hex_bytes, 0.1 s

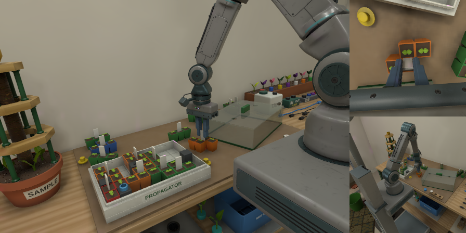R 81 348 763, 0 100 0, -72 0 70, 19. Camera 1206, -2 34 94, 100 7 0

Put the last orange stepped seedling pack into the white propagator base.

80A7FA7BA800800800D88
